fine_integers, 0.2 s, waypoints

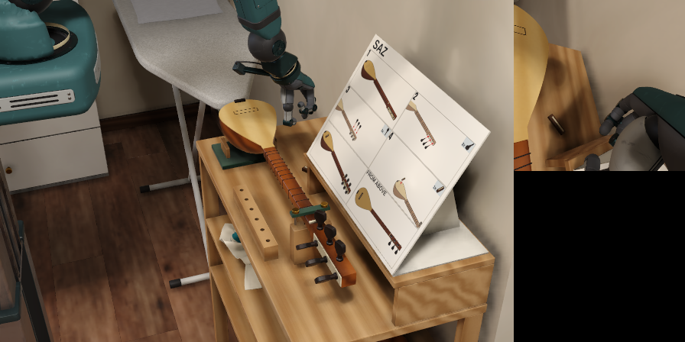R 558 237 979, 1 -19 -98, 78 62 -11, 18, tips 17 23 107, 17 68 108, 7 43 74. Base. Camera 166 -1076 1770, 18 81 -56, 97 -24 -3
55845,23652,97929,13041,27452,-2600,1754,1672,2324,10693,1707,6832,10767,652,4324,7409,0,0,0

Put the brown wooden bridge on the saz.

58237,29244,93929,13256,27112,-2364,1456,1673,2533,10599,1704,6672,10717,650,4338,7381,3,0,0
